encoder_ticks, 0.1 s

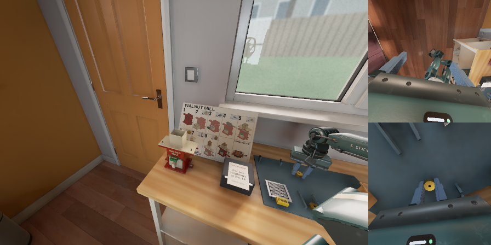R joints 84 101 -100 83 -87 74 -142, 278 -651 29, 0 -1 -100, 84 54 -1, 24. L joints 22 132 0 92 132 -111 31, 268 469 427, 0 0 -100, 50 -87 0, 110. Torso joints 341. Base. Head -21 29. Camera 114 -33 496, 82 -32 -48, -36 -93 0
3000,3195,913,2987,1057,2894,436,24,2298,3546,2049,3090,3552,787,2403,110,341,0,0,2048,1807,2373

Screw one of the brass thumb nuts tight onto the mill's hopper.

3001,3190,949,3055,1036,2928,454,14,2298,3545,2049,3090,3551,787,2403,110,341,0,0,2048,1807,2373
